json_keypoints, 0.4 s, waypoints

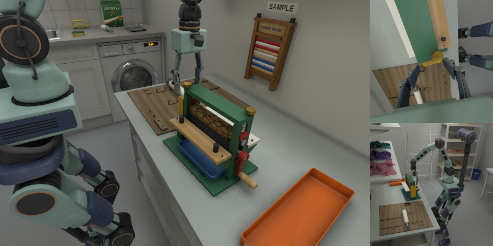R 454 -62 228, -1 0 -100, -100 -9 1, 76. Base. Camera 121 -639 519, 41 72 -56, 88 -48 1
{"arm": {"points": [455.9, -62.4, 348.3, 502.0, -58.0, 227.7, 406.8, -66.7, 228.9]}, "base": [0.0, 0.0, 0.000]}

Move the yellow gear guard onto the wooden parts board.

{"arm": {"points": [453.9, -65.5, 311.9, 502.2, -60.2, 192.2, 407.1, -69.2, 191.6]}}
